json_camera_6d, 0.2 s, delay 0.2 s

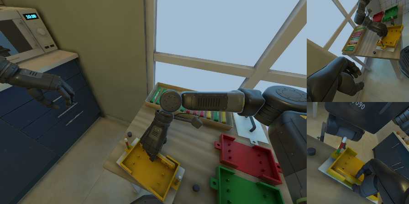R 12 201 424, 1 73 69, -56 57 -60, 9, tips 15 30 125, 15 63 125, 7 45 62, -10 43 56, -22 42 51. L -324 11 386, -1 72 70, -91 29 -31, 17, tips 15 -30 124, 21 -63 125, 5 -63 125, -12 -63 122, -27 -65 109. Base. Head -3 35. Camera 1273, 1 -72 -70
{"right": {"position": [0.012, 0.201, 0.424], "rotation": [0.829, 0.378, -0.413, -0.560, 0.573, -0.599], "gripper": 0.009, "thumb": [0.015, 0.030, 0.125], "index": [0.015, 0.063, 0.125], "middle": [0.007, 0.045, 0.062], "ring": [-0.010, 0.043, 0.056], "little": [-0.022, 0.042, 0.051]}, "left": {"position": [-0.324, 0.011, 0.386], "rotation": [0.422, 0.636, -0.646, -0.907, 0.289, -0.308], "gripper": 0.017, "thumb": [0.015, -0.030, 0.124], "index": [0.021, -0.063, 0.125], "middle": [0.005, -0.063, 0.125], "ring": [-0.012, -0.063, 0.122], "little": [-0.027, -0.065, 0.109]}, "base": [0.000, 0.000, 0.000], "head": [-0.060, 0.614]}

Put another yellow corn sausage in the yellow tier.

{"right": {"position": [0.016, 0.170, 0.418], "rotation": [0.784, 0.423, -0.455, -0.621, 0.545, -0.563], "gripper": 0.010, "thumb": [0.015, 0.028, 0.124], "index": [0.016, 0.064, 0.125], "middle": [0.007, 0.044, 0.069], "ring": [-0.010, 0.039, 0.059], "little": [-0.021, 0.039, 0.054]}, "left": {"position": [-0.324, 0.011, 0.386], "rotation": [0.422, 0.636, -0.646, -0.907, 0.289, -0.308], "gripper": 0.018, "thumb": [0.015, -0.030, 0.124], "index": [0.021, -0.063, 0.126], "middle": [0.004, -0.062, 0.125], "ring": [-0.012, -0.063, 0.122], "little": [-0.027, -0.065, 0.109]}, "base": [0.000, 0.000, 0.000], "head": [-0.058, 0.612]}
